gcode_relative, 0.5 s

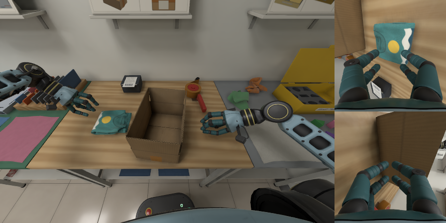R 365 -206 122, 26 78 -57, 18 55 82, 5, tips 19 -10 131, 19 11 131, -19 11 131, -19 -10 131. L 548 300 112, -9 -57 -82, 12 81 -57, 45, tips 19 31 131, 19 -31 131, -19 -31 131, -19 31 131. Base. Head -9 49. Camera 130 -12 513, 65 -10 -75, -15 -99 0

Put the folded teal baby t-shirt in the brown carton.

T1 G91 G1 X0.0 Y0.0 Z0.0 A0.0 B0.0 C0.0 S4.4
T2 G91 G1 X2.9 Y6.5 Z-32.4 A0.0 B0.0 C0.0 S45.3
